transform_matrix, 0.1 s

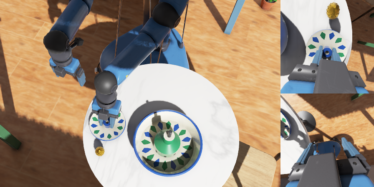R 551 -118 84, 0 0 -100, 0 -100 0, 94. L 645 80 28, 23 4 -97, 17 -99 0, 31. Camera 971 343 1067, -42 -17 -89, -39 92 1
right matrix: 1.000 0.000 -0.001 0.551 0.000 -1.000 0.000 -0.118 -0.001 0.000 -1.000 0.084; gripper: 0.094
left matrix: 0.958 0.169 0.232 0.645 0.165 -0.986 0.037 0.080 0.234 0.003 -0.972 0.028; gripper: 0.031

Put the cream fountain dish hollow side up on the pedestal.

right matrix: 1.000 0.000 0.000 0.551 0.000 -1.000 0.000 -0.118 0.000 0.000 -1.000 0.084
left matrix: 0.958 0.169 0.232 0.645 0.165 -0.986 0.036 0.083 0.235 0.003 -0.972 0.046; gripper: 0.000
